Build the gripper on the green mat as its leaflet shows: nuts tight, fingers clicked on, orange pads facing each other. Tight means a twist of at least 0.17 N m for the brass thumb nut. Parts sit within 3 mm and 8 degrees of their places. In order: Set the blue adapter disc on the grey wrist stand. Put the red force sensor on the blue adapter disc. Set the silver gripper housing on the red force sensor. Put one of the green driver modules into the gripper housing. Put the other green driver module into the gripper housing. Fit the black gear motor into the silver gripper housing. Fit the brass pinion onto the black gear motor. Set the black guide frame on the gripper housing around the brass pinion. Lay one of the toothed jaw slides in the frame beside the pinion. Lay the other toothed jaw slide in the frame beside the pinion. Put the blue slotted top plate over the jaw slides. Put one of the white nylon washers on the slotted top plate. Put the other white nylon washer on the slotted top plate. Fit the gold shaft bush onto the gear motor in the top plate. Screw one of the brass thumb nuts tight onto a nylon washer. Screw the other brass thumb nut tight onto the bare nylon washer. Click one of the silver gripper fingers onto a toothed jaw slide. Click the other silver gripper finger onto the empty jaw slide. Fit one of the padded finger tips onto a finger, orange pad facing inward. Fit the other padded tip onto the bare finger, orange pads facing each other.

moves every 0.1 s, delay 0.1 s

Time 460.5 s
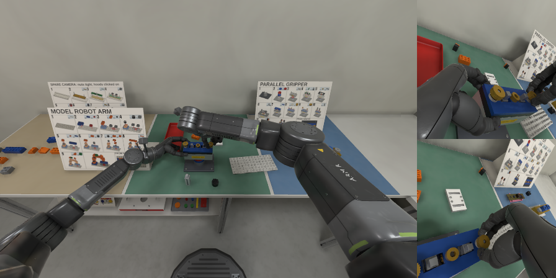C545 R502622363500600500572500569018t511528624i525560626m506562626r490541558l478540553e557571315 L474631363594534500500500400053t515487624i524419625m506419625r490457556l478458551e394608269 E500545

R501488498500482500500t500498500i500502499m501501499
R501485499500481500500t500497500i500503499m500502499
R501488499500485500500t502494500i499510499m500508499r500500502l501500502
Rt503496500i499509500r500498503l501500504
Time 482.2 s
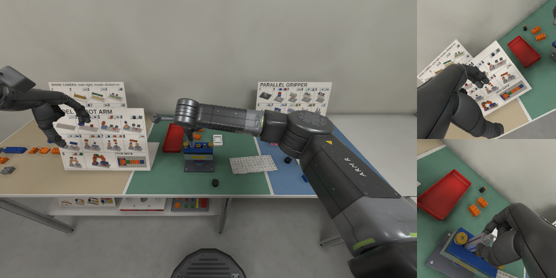C545 R482611363502600502498498600006t517533624i517561625m507545563r490543556l478542550e559563316 L411566323500600500500500400076t515499624i524408625m506408625r490460566l478461559e365556248 E500545

hold
R500498499
R499499499
hold
R501500499
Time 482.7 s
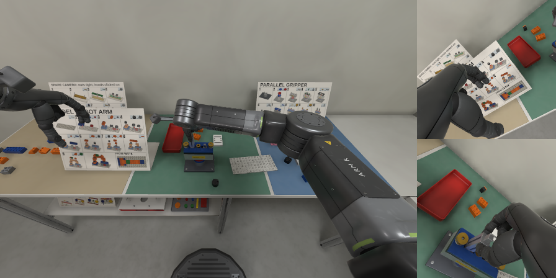C545 R481612363502600502498498600006t517533624i517561625m507545563r490543556l478542550e558564316 L411566323500600500500500400076t515499624i524408625m506408625r490460566l478461559e365556248 E500545

hold
hold
hold
hold
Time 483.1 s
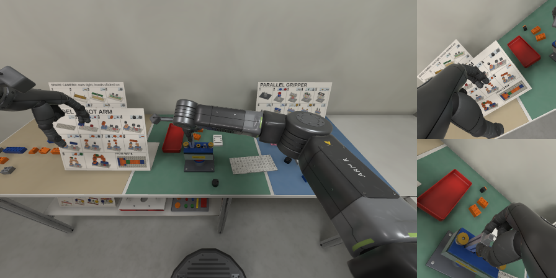C545 R481612363502600502498498600006t517533624i517561625m507545563r490543556l478542550e558564316 L411566323500600500500500400076t515499624i524408625m506408625r490460566l478461559e365556248 E500545

R501501499
R501504498
R501505498
R501504499
R501505499
